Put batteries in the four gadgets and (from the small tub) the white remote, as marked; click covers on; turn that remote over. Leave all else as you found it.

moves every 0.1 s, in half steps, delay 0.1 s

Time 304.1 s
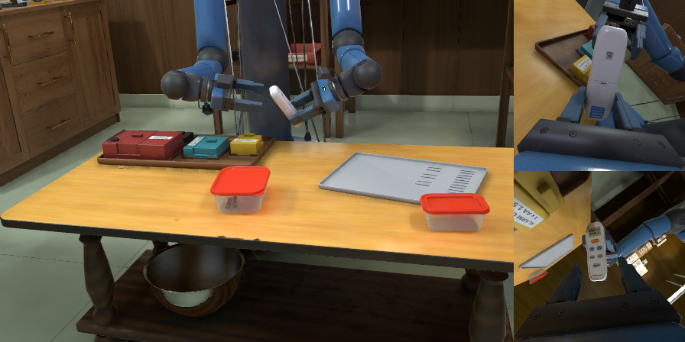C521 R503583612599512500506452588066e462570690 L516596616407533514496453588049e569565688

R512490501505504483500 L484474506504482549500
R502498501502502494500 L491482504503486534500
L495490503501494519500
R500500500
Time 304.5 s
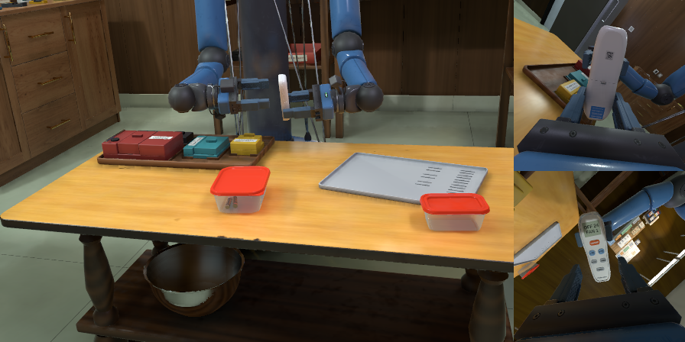C521 R505581612600500497502449586066e463570691 L513591617400501503502450587049e569567692

hold
hold
L500500500
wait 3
R527498501
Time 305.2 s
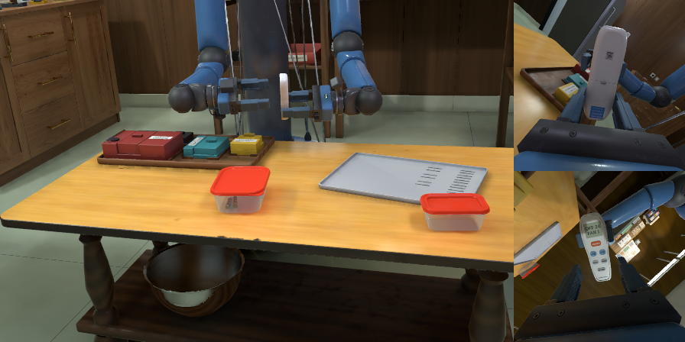C521 R505581612600500497502449586066e463570691 L513591617400500503502450587049e569566692

R552500499498498501500
R554500500
R542500499
R525500500
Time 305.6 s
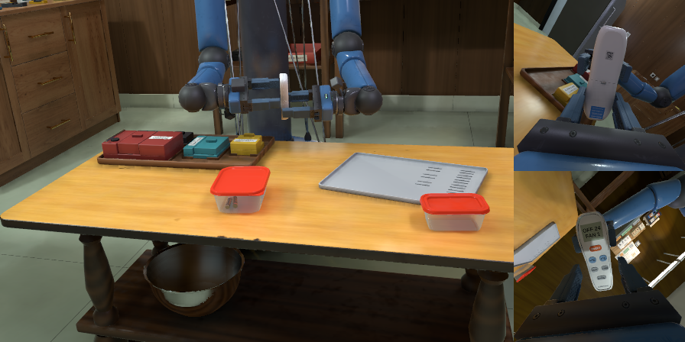C521 R515581612600500498502450587066e463571692 L513591617400500503502450587049e569566692

hold
hold
R498498499500502500460
R500498500500500500460
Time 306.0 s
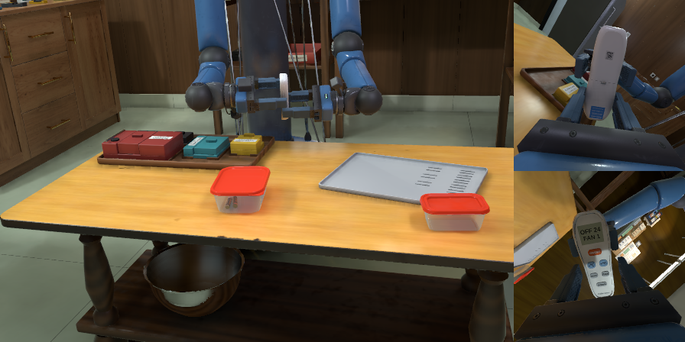C521 R516581612600500498502450587066e463571692 L513591617400500503502450587049e569566692

R500500500500500500460
hold
hold
R500500500500500500460
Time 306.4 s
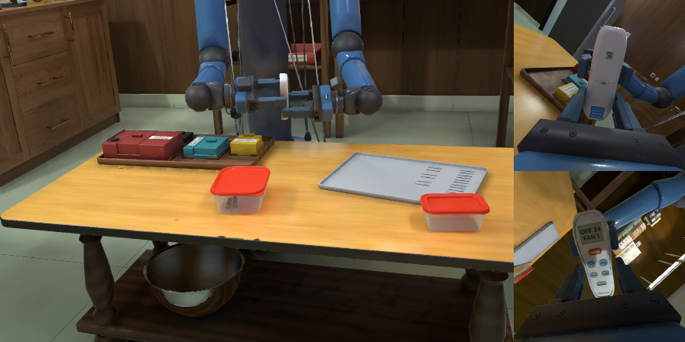C521 R516581611600500498502450587045e463571692 L513591617400500503502450587049e569566692

R500500500500500500490
R500500500500500500490
R500498500500500500490
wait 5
L500500500500500500515
hold
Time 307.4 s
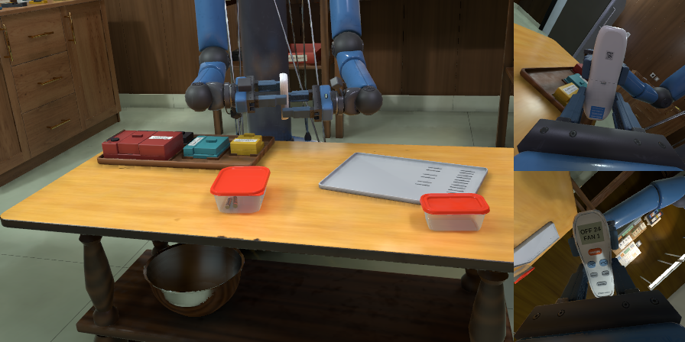C521 R516581611600501498502450587044e463571692 L513591617400500503503450587051e569566692

hold
hold
hold
hold
R494504500500496506500 L515498500
